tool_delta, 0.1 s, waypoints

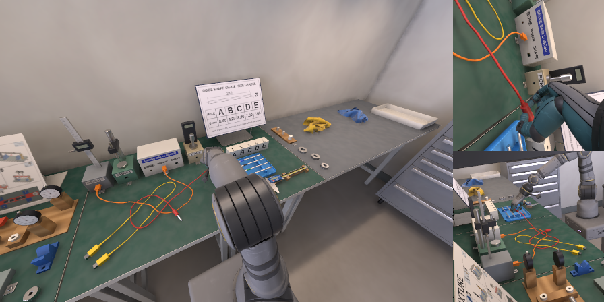R -73 518 515, 30 91 29, -72 1 70, 4, tips 15 26 91, 15 48 91, 5 37 55. Base. Camera 595, 0 63 78, 100 0 0

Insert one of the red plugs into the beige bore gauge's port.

R500522498484499468496t501507498i501495497m500500499 B500500500
